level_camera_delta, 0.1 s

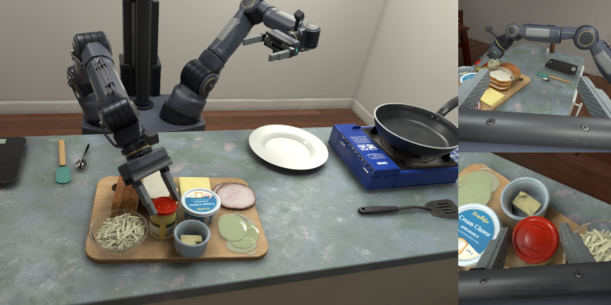R -69 638 705, 53 71 -47, -66 -1 -75, 61. L 145 420 1191, -78 7 -62, -63 -4 78, 110. Camera 744, 7 56 83, 99 -13 0

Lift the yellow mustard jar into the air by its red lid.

R500486501500500500490 L492506494501499499500
